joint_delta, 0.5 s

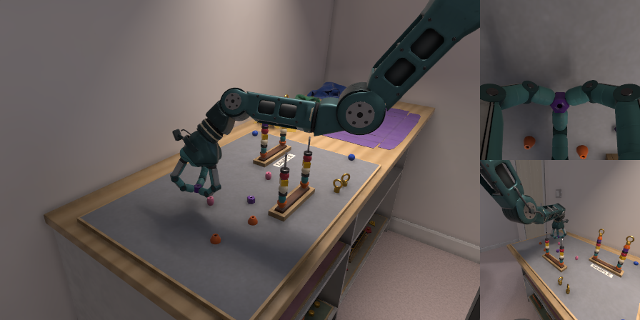R joints -17 25 68 29 -55 133, 566 200 57, 12 5 -99, -57 -81 -11, 15, tips 0 -16 136, 14 8 136, -14 8 136. Torso joints 763. Base. Camera 52 737 510, 52 -73 -44, -81 -59 2

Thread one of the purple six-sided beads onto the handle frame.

R535410672542369446485t500502499i497499498m504498498
